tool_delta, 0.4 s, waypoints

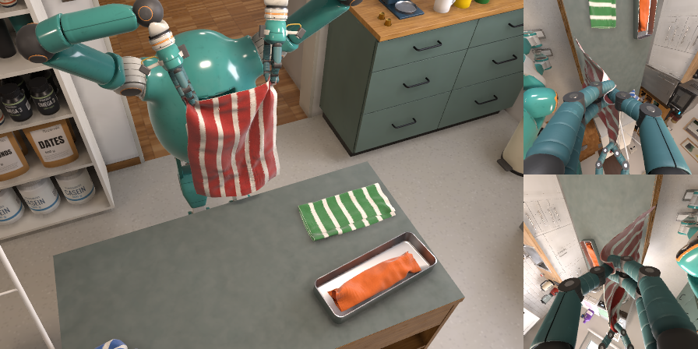R -190 782 938, 36 86 -35, -29 46 84, 0, tips 0 -4 144, 12 4 147, -12 1 146. L 24 773 1019, -5 88 -48, 24 -45 -86, 0, tips 0 3 145, 12 -3 148, -12 -3 147. Base. Camera 2101, -1 76 66, 100 1 0

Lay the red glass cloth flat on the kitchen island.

R499501494500507500501t500524484i500479488m500480489 L499496502498504494500t500475484i500522487m500521488 B500500500
